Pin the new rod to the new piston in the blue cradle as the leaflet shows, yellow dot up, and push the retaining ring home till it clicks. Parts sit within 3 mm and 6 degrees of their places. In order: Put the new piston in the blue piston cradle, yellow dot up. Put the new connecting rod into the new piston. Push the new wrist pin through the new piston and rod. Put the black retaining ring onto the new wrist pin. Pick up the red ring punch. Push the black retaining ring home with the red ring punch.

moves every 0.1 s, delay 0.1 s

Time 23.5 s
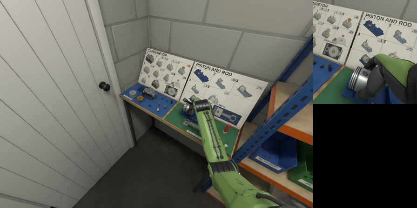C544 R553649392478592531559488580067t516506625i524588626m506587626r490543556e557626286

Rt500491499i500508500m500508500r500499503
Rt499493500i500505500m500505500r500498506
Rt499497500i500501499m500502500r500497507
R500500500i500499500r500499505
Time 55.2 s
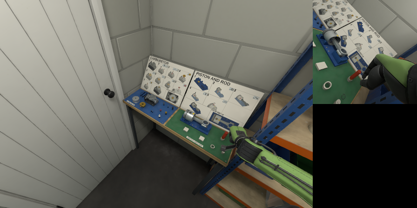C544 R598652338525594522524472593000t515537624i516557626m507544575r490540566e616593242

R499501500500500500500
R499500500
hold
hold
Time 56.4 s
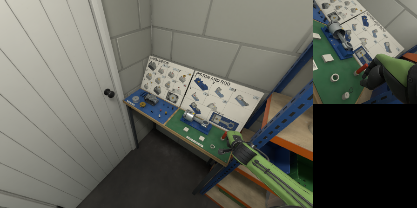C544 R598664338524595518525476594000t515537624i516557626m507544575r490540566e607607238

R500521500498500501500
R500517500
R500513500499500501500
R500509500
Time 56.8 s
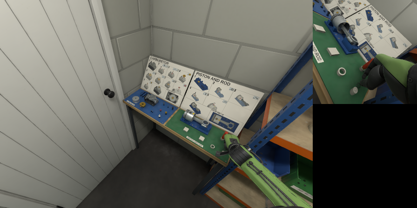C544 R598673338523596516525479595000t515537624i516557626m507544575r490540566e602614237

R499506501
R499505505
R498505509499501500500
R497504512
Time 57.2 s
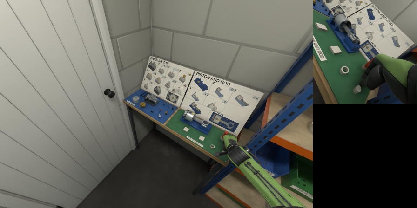C544 R598675339522596515525479595000t513538624i516557626m507544575r490540566e600616239

R497502512500501500500t505498501
R498498508t506497502
R500490504501501500500t507497502
R501477502502501499500
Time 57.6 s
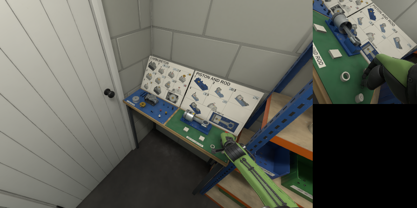C544 R596674342523596515526480594000t513538624i516557626m507544575r490540566e596620241

R500466500503501498500t501500500
R498461500503501497500t498501499
R495462502503501497500
R487467509502501497500
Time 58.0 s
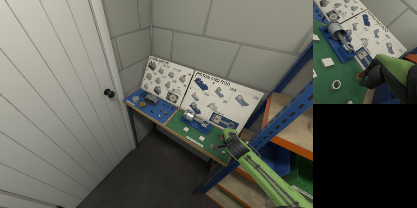C544 R596662343526595518527475593000t517537625i516557626m507544575r490540566e602613241

R480472516500502498500
R478476518t499500500
R481481515499501499500
R489489508
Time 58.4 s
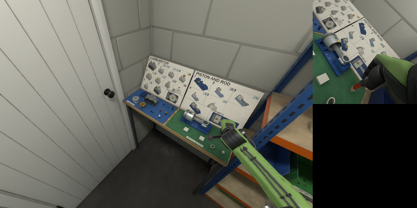C544 R589649348529594519528473592000t515537624i516557626m507544575r490540566e598617248

R497496502500500500500
hold
hold
hold
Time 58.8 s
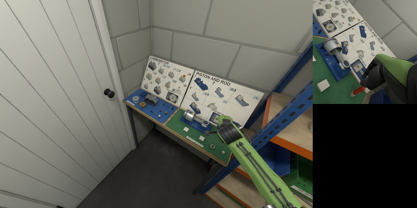C544 R586646350529594518528474592000t515537624i516557626m507544575r490540566e595620251

Rt500495501i499507501
Rt500480503i498523503
Rt500466502i499532502
Rt500462499i499531499
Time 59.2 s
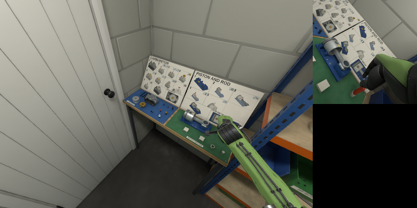C544 R586646350529594518528474592009t515530626i515566627m507544575r490540566e595620251

Rt501472496i501523496
Rt500482496i500517496
hold
Rt500496499
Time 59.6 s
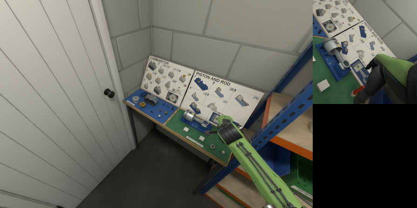C544 R586646350529594518528474592064t515492624i515598626m507544575r490540566e595620251

hold
Rt500504501i500496501
R501500499500502501500t500512501i500488501
R503500498500505502500t500512501i500488501
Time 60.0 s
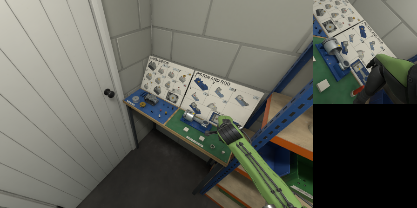C544 R586646350529594518529474592066t515490624i515600626m507544575r490540566e595620251

R505500496499510504500t500512499i500492499
R508502494499515506500t500510493i500492489
R510504492499518508500t500512486i500490484
R511507490499520508500t501511484i501490484
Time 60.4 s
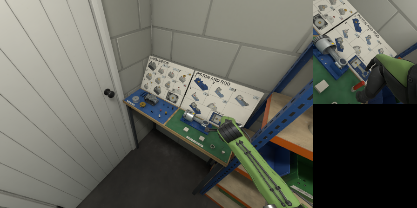C544 R589647348524596512546477586042t515507621i515584620m507544575r490540566e595620252

R511512490499520508500t501511488i501490491
R510518491499519508500t501512495i502489497
R510524491499518508500t501510498i501494499
R510527491499517508500t500503500i500495500
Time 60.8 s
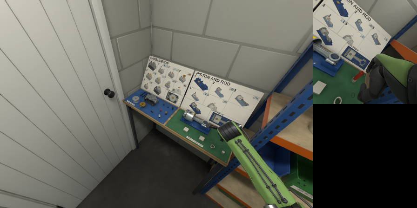C544 R593654343514599505571486569020t517522607i517571608m507544575r490540566e593621254

R509526492499515506500i500498500
R507522493500512505500i500498500
R505516495500509504500t500502500
R503510497500506502500t500501499i500497499m500499499r500500499
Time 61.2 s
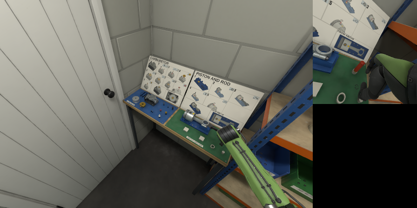C544 R596664340506600503585494553017t517523607i517568608m507544575r490540566e590623253

R501504499t501503500i500499500m500499500
Rt500502499i500498499m500500499
Rt501501500i500501500m499500500
Rr500500501
Ri500501501
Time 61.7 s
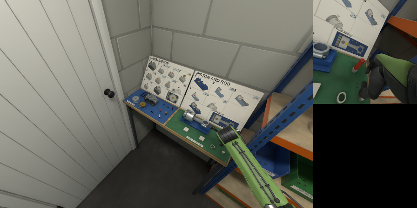C544 R596666340505600502587495550013t517526606i517567607m506543574r490540566e590624253

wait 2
R500504499500500500500
R500510498500500501500
R500516498499500502500
R500519499499500502500
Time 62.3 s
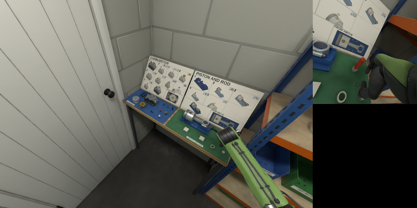C544 R597668339504600502586495550014t518526606i517567608m506543574r490540566e589624252

R500520500500500502500
R500519500500499502500
R500515500500499502500
R500511500
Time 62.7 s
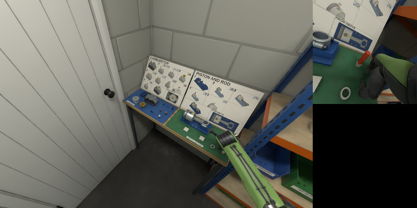C544 R597676339501600501586499551014t518526606i517567608m506543574r490540566e587626251

R500507500
R500503500
R500501500500500500500
Rt500504500i500496500
R500501500t500505500i500495500
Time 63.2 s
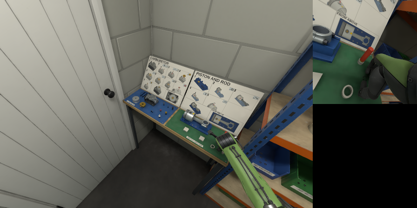C544 R597680339499600502586500551014t518526606i518567607m506543574r490540566e586627251

hold
Ri501496500
Rt500502500i501496500
Rt500502500i500496500
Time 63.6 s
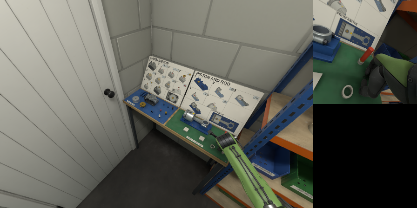C544 R597680339499600501586500551007t518531606i518563607m506543574r490540566e586627251

Rt500503500i500496501
Rt500503500i500496501
Rt500503500i500496500
Rt500500499i500499499r500500499
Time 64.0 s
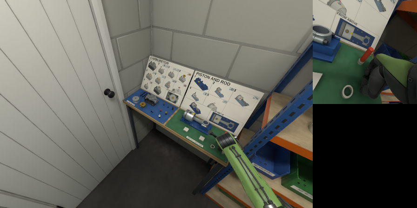C544 R597680339499600502586500551003t518533607i518559608m506543574r490540566e586627251

Rt501502498i501497498m501500497r500500497
hold
Rt500504498i500496498m500500497r500500497
Ri500496499m500500497r500500497
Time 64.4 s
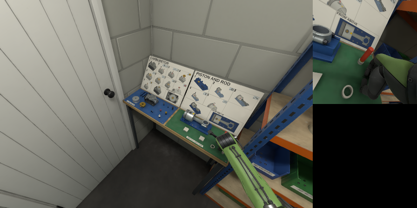C544 R597680339499600501586500551003t518533606i519559607m506543572r490540564e586627251

Rm500500497r500500497
Rm500500497r500500497
hold
Rm500500497r500501498
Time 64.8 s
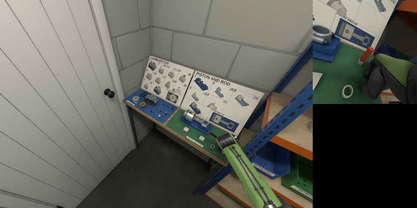C544 R597680339499600501586500551003t518533606i518559608m506543568r490540560e586627251

hold
hold
R500500500m500501499r500501499
R500498500
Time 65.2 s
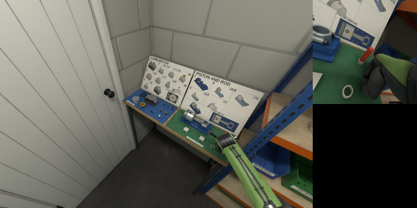C544 R597680339499600501586500551003t518533606i518559608m506543565r490541558e586627251

R500494500
R500490500500500499500t500503499
R499483500500501498500t500502499i500497498m500500501
R499476500500501497500m500500502r500500501
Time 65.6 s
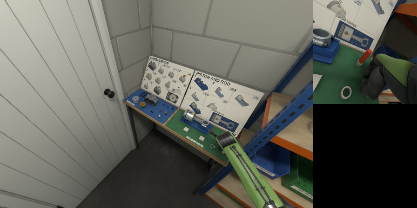C544 R597677339501600501586499551003t518533606i518559608m506544564r490542558e587626251

R499468501501501496500m500500503r500500502
R499464502500501496500
R495469509499498497500
R491478517498494499500
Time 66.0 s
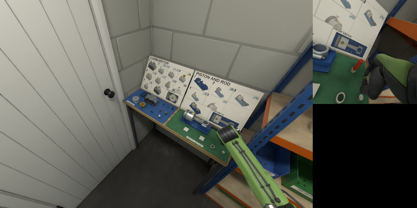C544 R596663340506600502587494550003t518533606i518559608m506544567r490542560e590624253

R486490529498489501500
R481499538497485502500
R476501542497483502500
R473500543498482502500
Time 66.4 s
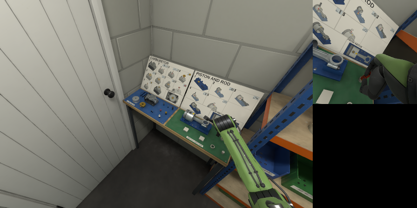C544 R590659353504600499576497565003t518533606i518559608m506544567r490542560e584625263

R471497542499482501500
R470495540500482501500i501496498
R469493539501482500500t500504498m500500499r500500499
R468491538502483500500i501495498m500500498
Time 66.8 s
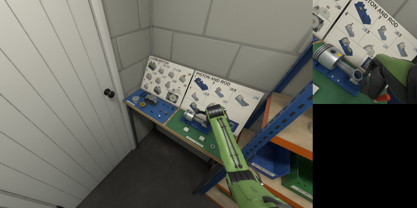C544 R577658371503600498556500583003t518533606i518559608m506544567r490542560e571626278

R470491534502485500500r500500498
R472494529501487500500m500500498
R476498522501491501500
R480502517501496503500t500503499i500496498
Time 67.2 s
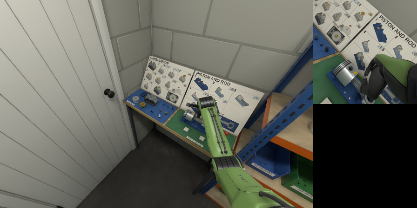C544 R565655385504600500538499593003t517533606i518559608m506544565r490542558e561623289

R483504514501498503500t500502499i500497498m500500501r500500501
R484504512501498503500m500500502r500500502
R487503509500498502500m500500503
R492502506500499501500
